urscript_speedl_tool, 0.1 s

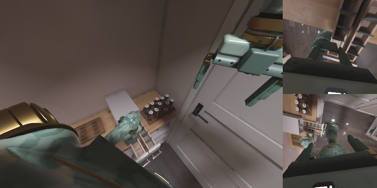R 210 169 180, 0 100 0, 85 0 -52, 110. L -69 632 225, -12 99 -10, 83 15 53, 55. Base. Head 32 45. Camera 1661, 0 70 71, 100 0 0

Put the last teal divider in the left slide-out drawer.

speedl(in_tool([0.000, 0.000, 0.000, 0.00, 0.00, 0.00]), a=5) # right
rq_move(0) # right
speedl(in_tool([-0.127, 0.111, 0.038, 0.00, 0.00, 0.00]), a=5) # left
rq_move(146) # left
set_base([0.000, 0.000, 0.00])
set_head([0.00, 0.00])
